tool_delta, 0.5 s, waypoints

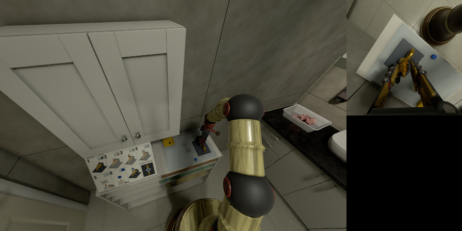R 256 845 546, -1 100 0, -53 -1 -85, 37. Camera 963, 0 70 71, 100 0 0

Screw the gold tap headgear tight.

R499500500500500379500
